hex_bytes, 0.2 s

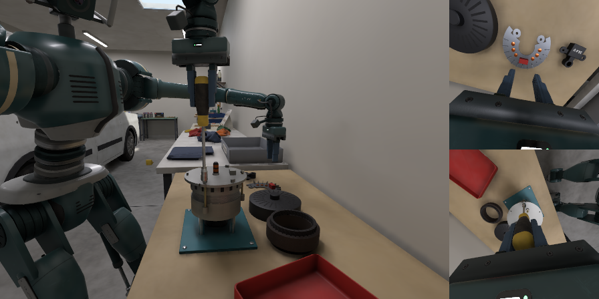R -47 -11 482, 1 100 2, -99 0 17, 29. L 187 193 836, 0 100 0, -23 0 97, 38. Base. Camera 327, 0 19 98, 100 0 0

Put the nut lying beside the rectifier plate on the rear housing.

80380A7A780B7FF831FFF800800800800800800A7C800800800
